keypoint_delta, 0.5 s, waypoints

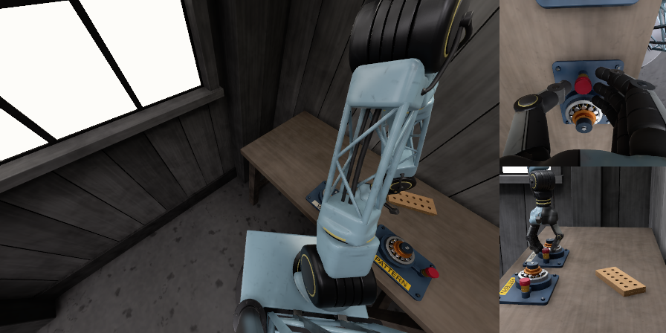R 493 748 302, 1 100 0, -82 1 -58, 40, tips 0 -33 176, 30 30 178, 0 30 179, -30 30 178. Base. Camera 1690, 0 81 58, 100 0 0

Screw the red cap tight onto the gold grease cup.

R499501501447500520552499479t500500500i500500500m500500500r500500500 B500500500
